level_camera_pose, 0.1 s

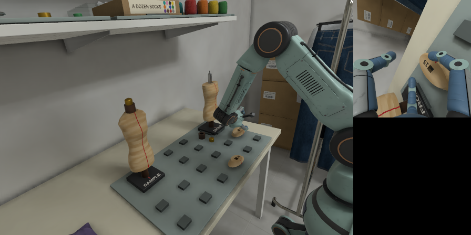R 303 475 917, 51 50 70, -41 86 -31, 73, tips 0 -45 147, 39 22 146, -39 22 146. Base. Camera 569, -4 41 91, 99 10 0
R576619479551550570459586469073t500500500i500500500m500500500 B500500500

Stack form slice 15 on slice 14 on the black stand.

R576620479551550570459586469074
